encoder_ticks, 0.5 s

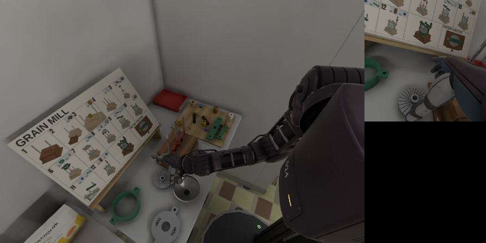R joints -3 16 -30 113 -24 -66 80, 446 -92 99, 35 26 -90, 81 -57 15, 81, tips 13 -10 103, 21 115 88, 3 98 104, -11 88 100, -18 32 45. Torso joints 802. Base. Camera 262 182 742, 22 -63 -74, -96 -29 -4
2016,2226,1710,3337,1774,1296,2956,81,13,-10,103,21,115,88,3,98,104,-11,88,100,-18,32,45,802,0,0,2048

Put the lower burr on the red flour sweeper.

2049,2190,1723,3149,1774,1415,3037,81,12,-10,104,21,117,86,3,98,104,-12,99,99,-18,32,45,802,0,0,2048
